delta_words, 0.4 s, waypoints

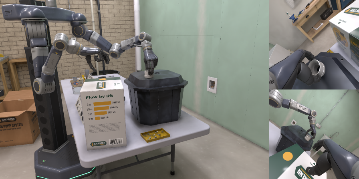R -195 172 1085, 38 91 18, 82 -42 38, 67, tips 15 6 125, 24 88 125, 7 87 125, -10 40 66, -21 39 59. L 81 248 1243, 0 100 0, -26 0 97, 49, tips 14 -14 124, 23 -77 125, 7 -79 125, -10 -43 56, -22 -42 51. Base. Camera 1107, -1 28 96, 100 4 0

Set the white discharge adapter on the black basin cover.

R right 0 tipaway 0 open 1t501499499i500500501m499500500r500500500l500500500 L down 1 tipaway 0 open 7t500504500i500496500m500496500r500500500l501501500 B500500500
